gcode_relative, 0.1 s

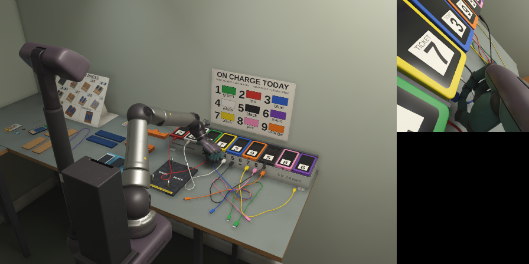R 615 -25 845, -12 -8 -99, -3 -100 8, 0, tips 18 39 107, 19 53 109, 6 45 62, -10 43 55, -22 42 50. Base. Camera -618 -636 1802, 76 43 -49, 49 -87 0

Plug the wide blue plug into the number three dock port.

G91 G1 X2.3 Y-0.2 Z0.3
